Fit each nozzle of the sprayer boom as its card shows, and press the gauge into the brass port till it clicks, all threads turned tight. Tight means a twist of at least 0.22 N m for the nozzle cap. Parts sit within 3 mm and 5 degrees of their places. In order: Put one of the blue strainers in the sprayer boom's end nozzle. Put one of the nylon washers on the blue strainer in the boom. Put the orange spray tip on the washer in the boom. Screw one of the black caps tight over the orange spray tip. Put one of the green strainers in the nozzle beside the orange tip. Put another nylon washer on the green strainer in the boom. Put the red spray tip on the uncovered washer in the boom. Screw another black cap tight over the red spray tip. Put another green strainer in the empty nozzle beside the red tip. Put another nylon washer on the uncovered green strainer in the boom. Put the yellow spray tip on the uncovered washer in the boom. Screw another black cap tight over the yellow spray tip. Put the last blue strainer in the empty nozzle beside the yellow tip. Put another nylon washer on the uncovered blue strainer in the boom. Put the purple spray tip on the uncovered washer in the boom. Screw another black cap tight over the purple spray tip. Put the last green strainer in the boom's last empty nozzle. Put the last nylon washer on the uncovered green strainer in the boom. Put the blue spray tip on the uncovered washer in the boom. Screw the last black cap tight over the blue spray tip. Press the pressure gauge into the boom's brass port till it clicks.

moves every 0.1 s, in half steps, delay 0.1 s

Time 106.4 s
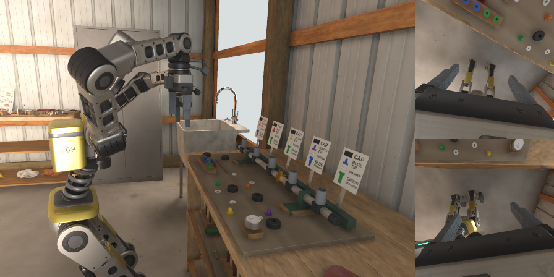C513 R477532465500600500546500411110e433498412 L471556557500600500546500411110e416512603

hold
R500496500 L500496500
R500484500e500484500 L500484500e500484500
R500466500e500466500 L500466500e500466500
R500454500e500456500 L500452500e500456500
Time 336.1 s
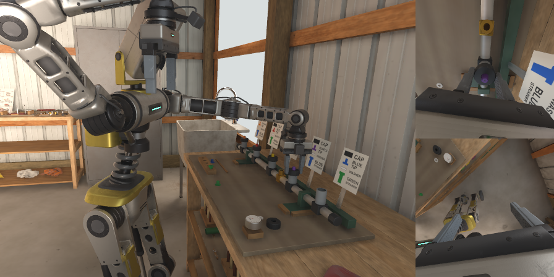C513 R474508404500600500480500402110e407474390 L585592505500600500599500485044e525535544

L500500500500606500500
L500498500500606500500
L500498500500606500500
L500498500500606500500e502494499
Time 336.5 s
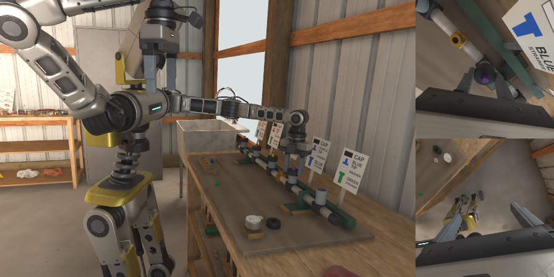C513 R474508404500600500480500402110e407474390 L585592505500600500560500420044e525535544

L500498500500606500500
L500498500500606500500
L500498500500606500500
L500498500500606500500
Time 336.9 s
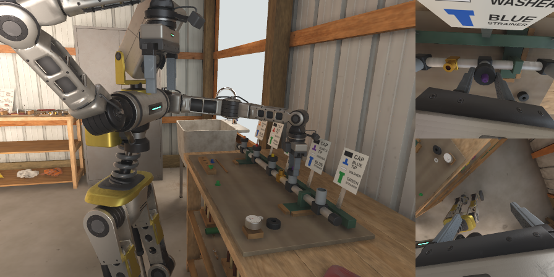C513 R474508404500600500480500402110e407474390 L585592505500600500485500401044e525535544

L500498500500606500500e503494498
L500498500500606500500
L500498500500604500500
L500498500500604500500
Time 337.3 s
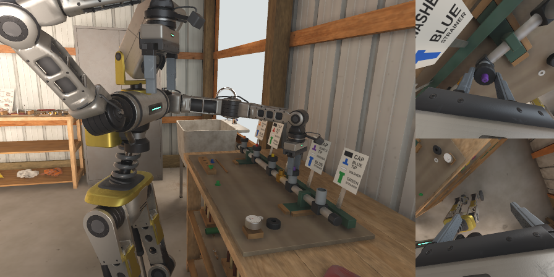C513 R474508404500600500480500402110e407474390 L585592505500600500420500440044e525534545

L500498500500606500500
L500498500500606500500e502496499
L500498500500606500500
L500498500500606500500
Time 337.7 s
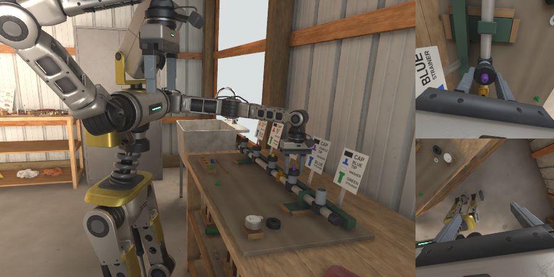C513 R474508404500600500480500402110e407474390 L585592505500600500401500514044e525534545

L500498500500606500500
L500496500500606500500e502492499
L500496500500592500500
L500496500502566499500
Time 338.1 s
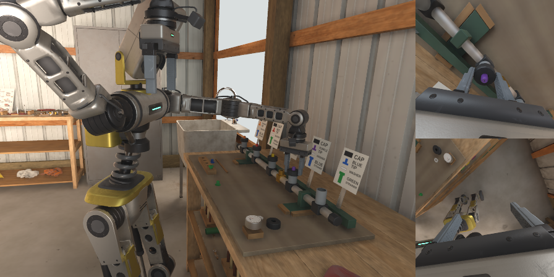C513 R474508404500600500480500402110e407474390 L585592505500600500434500575045e525534545

L501496502502548499500
L500498500500544500500
L500498500500534500500
hold
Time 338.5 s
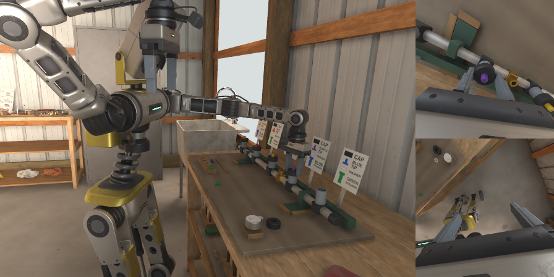C513 R474508404500600500480500402110e407474390 L585592505500600500456500590046e525534545

L499498498500510500500
L499498498500506500500
hold
L499498498500504500511
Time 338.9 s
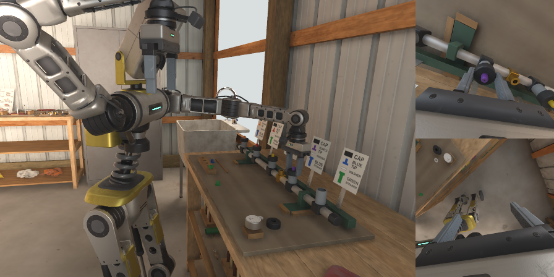C513 R474508404500600500480500402110e407474390 L585592505500600500458500591045e525534544

hold
hold
hold
L500490503
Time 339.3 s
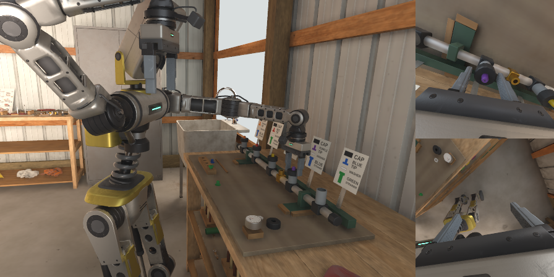C513 R474508404500600500480500402110e407474390 L585592505500600500460500591056e525534544

L500468503
L488454511500482500500
L465452527500452500500
L443464548500430500500e490482603
